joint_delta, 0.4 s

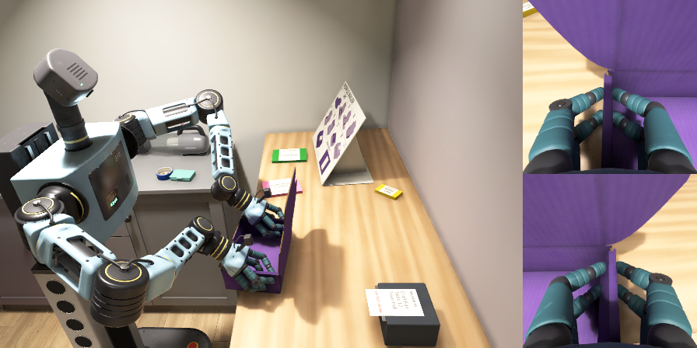R joints 83 39 -109 119 -158 80 13, 522 -125 893, 76 -9 -64, -11 -99 1, 7, tips 19 -11 127, 19 13 128, -19 12 128, -19 -18 129. L joints 100 32 -127 114 -154 58 18, 548 94 886, 75 -9 -66, -11 -99 1, 3, tips 19 7 128, 19 -12 129, -19 -12 129, -19 7 127. Torso joints 683. Base. Camera 643 -847 1643, -13 85 -51, 99 9 -9

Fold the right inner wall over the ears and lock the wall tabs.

R502499500497506499494493t500511495i500475485m500477487r500527486 L473499492493435507533497t500483491i500532480m500531480r500475483 T499 B500500500
